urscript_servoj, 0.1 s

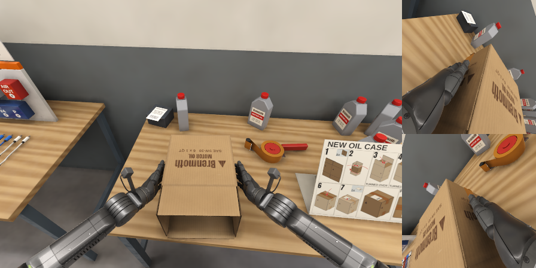R joints 12 39 -45 103 14 -20 131, 463 -85 893, 33 93 -19, 81 -38 -45, 30, tips 55 104 74, 27 144 97, 4 154 102, -18 144 98, -40 123 85. L joints 11 38 -42 102 20 -19 122, 465 86 893, 32 -93 -18, -81 -37 45, 29, tips 56 -104 74, 27 -143 97, 4 -153 102, -18 -145 98, -40 -123 85. Torso joints 387. Base. Head 0 43. Camera 73 0 1484, 72 0 -69, 0 -100 0
servoj([0.2159, 0.6878, -0.7884, 1.7919, 0.2397, -0.3468, 2.2824]) # right
rq_move(176) # right
set_thumb([0.055, 0.104, 0.074]) # right
set_index([0.027, 0.144, 0.097]) # right
set_middle([0.004, 0.154, 0.102]) # right
set_ring([-0.018, 0.144, 0.098]) # right
set_little([-0.040, 0.123, 0.085]) # right
servoj([0.1915, 0.6639, -0.7378, 1.7780, 0.3555, -0.3381, 2.1376]) # left
rq_move(177) # left
set_thumb([0.056, -0.104, 0.074]) # left
set_index([0.027, -0.143, 0.097]) # left
set_middle([0.004, -0.153, 0.102]) # left
set_ring([-0.018, -0.145, 0.098]) # left
set_little([-0.040, -0.123, 0.085]) # left
set_torso([0.387])
set_base([0.000, 0.000, 0.0000])
set_head([-0.0010, 0.7589])

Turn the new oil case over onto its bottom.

servoj([0.0692, 0.5771, -0.6531, 1.7311, 0.0444, -0.1699, 2.2296]) # right
set_thumb([0.056, 0.104, 0.074]) # right
set_ring([-0.018, 0.145, 0.098]) # right
set_little([-0.040, 0.123, 0.084]) # right
servoj([0.0778, 0.5787, -0.6475, 1.7185, 0.1988, -0.1558, 2.0726]) # left
rq_move(178) # left
set_thumb([0.056, -0.104, 0.075]) # left
set_middle([0.004, -0.154, 0.102]) # left
set_base([0.000, 0.000, -0.0001])
set_head([-0.0037, 0.7587])
